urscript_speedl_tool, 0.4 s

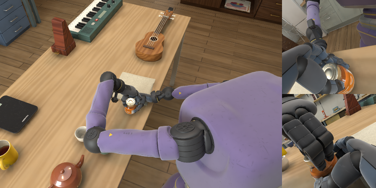R -21 937 700, -66 35 -67, -71 0 70, 51, tips 18 6 106, 26 73 106, 7 73 106. L -23 897 694, -1 100 0, -95 -1 -31, 40, tips 24 -12 105, 26 -68 106, 7 -68 106. Camera 962, 2 77 64, 100 -3 0

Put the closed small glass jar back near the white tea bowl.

speedl(in_tool([0.001, 0.000, -0.001, 0.00, 0.00, 0.00]), a=5) # right
rq_move(131) # right
set_thumb([0.010, -0.084, 0.020]) # right
set_index([0.000, 0.053, 0.013]) # right
set_middle([-0.002, 0.025, 0.002]) # right
speedl(in_tool([0.001, 0.000, 0.000, 0.01, -0.01, -0.17]), a=5) # left
rq_move(175) # left
set_thumb([0.000, 0.000, 0.000]) # left
set_index([0.000, 0.000, 0.000]) # left
set_middle([0.003, 0.000, 0.000]) # left
